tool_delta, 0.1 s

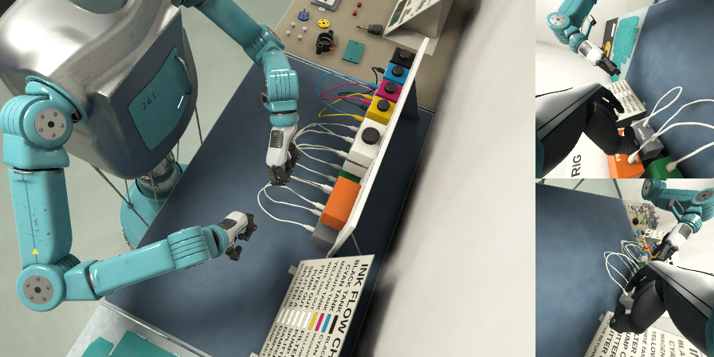R 1 928 275, 38 91 -18, 42 0 91, 17, tips 17 24 106, 17 69 108, 7 44 74. L 109 897 443, 47 85 -23, 42 1 91, 18, tips 17 -24 106, 17 -70 107, 7 -44 74. Base. Camera 1088, 5 90 43, 100 -6 0

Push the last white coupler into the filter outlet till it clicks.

R499478460500501500499t499501501i499500500m500500500 L517524468500501500501t500500500i500499500m500500500
